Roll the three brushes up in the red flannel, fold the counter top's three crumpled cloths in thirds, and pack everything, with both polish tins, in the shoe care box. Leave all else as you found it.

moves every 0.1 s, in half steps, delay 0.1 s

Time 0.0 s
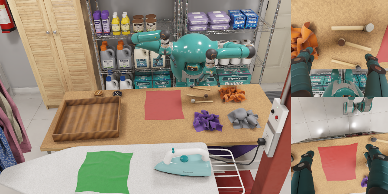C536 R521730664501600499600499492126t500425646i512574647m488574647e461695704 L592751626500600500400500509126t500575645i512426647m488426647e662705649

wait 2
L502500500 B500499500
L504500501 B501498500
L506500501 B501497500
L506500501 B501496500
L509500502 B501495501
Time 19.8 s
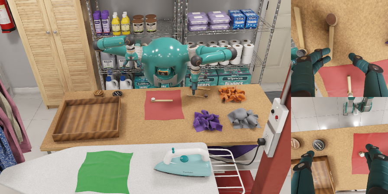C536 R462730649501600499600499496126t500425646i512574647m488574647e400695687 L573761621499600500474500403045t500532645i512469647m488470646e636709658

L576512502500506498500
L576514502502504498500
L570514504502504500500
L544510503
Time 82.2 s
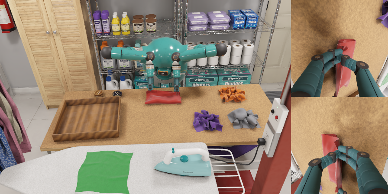C536 R491759632498592461505539592000t500496643i512504645m488505645e418697662 L537760627498592460495460408000t500500642i512500644m488499645e613696647

R498462449510500500500 L498466449510500500500
R496468444510500500500 L498472443512500500500m500513493
R497476435512500500500 L497478437514500499500
R495482429514500499500 L498484433512500500500
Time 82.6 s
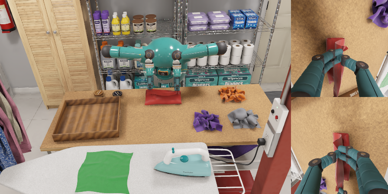C536 R491750618498595470505530595000t500496643i512504645m488505645e420697660 L537752614498595470495470405000t500500642i512500644m488499644e611696647

R495492426514500499500 L497494429512500500500
R496504421514500499500e533510473 L497504427514500499500
R496516421514500499500 L497512427516500499500
R494524424514500499500 L497520429514500499500
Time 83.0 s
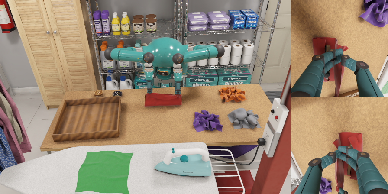C536 R490750604499598480505520598000t500496643i512504645m488505645e428699654 L536752601499598480495480402000t500500642i512500644m488499644e604700642

R494530432514500499500 L497524435512500500500
R496532440510502500500 L499528445510500498500
R497536447508502498500 L500532453508500498500
R496540454508502498500 L499534457508500498500
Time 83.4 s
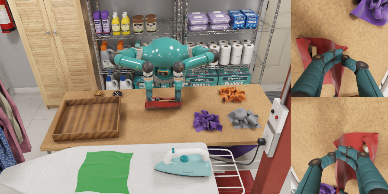C536 R489756590499599489505511599000t500496643i512504645m488505645e436706647 L535758588500599490494490401000t500500642i512500644m488499644e595706637

R496540460508502500500 L500536463508498500500
R497538466508502500500 L500534469508498500500
R499534474508502500500e534516485 L501530477508500498500
R500530480508500500500 L501524484508500498500
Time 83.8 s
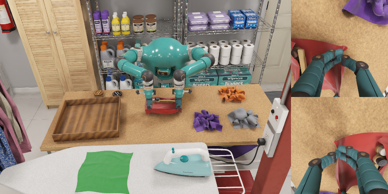C536 R489765581500600497507503600000t500496643i512504645m488505645e444712642 L535765580500600497495497400000t500500642i512501644m488499644e588712635

R500524488506500499500 L502522491
R500524498 L502524498502500500500
R501522504 L501522504
R500522508 L502522508
